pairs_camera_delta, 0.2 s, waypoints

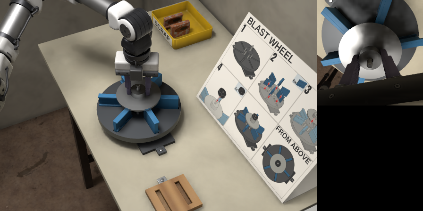R -56 -43 1297, 0 68 74, 100 4 -3, 40. Base. Camera 1036, 0 -68 -73

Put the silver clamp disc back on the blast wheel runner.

position x=-1 y=+3 z=+3 rotation rx=+0.0 ry=+0.1 rz=+0.0 grip=-12
